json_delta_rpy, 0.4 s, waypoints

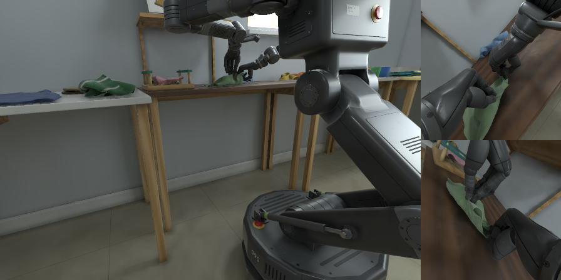R 584 -33 791, 24 29 -93, 59 71 38, 0, tips 21 44 80, 17 48 125, 6 44 74, -10 40 66, -22 39 60. L 528 37 842, 13 -5 -99, -92 37 -14, 0, tips 12 -39 125, 19 -49 125, 3 -49 126, -13 -47 121, -27 -49 109. Base. Camera -452 625 848, 87 -38 -32, -41 -91 -3

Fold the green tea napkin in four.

{"right": {"position": {"x": 19.8, "y": -1.1, "z": -1.2}, "rotation": {"roll": -0.2, "pitch": -0.1, "yaw": -0.1}, "thumb": {"thumb_x": 0.0, "thumb_y": 0.1, "thumb_z": 0.0}, "index": {"index_x": -0.6, "index_y": 0.9, "index_z": 0.3}, "middle": {"middle_x": 0.0, "middle_y": 0.0, "middle_z": -0.1}, "ring": {"ring_x": 0.0, "ring_y": 0.0, "ring_z": -0.1}, "little": {"little_x": 0.3, "little_y": -0.3, "little_z": 0.6}}, "left": {"position": {"x": -2.8, "y": -1.5, "z": -8.7}, "thumb": {"thumb_x": 5.5, "thumb_y": -25.8, "thumb_z": -10.7}, "index": {"index_x": 1.0, "index_y": 12.7, "index_z": -5.3}, "middle": {"middle_x": 1.4, "middle_y": 8.8, "middle_z": -4.4}, "ring": {"ring_x": 0.0, "ring_y": 0.2, "ring_z": -0.1}, "little": {"little_x": 0.1, "little_y": 0.0, "little_z": 0.0}}, "base": {"forward": 0.1, "left": 0.1, "turn_left": 0.0}}
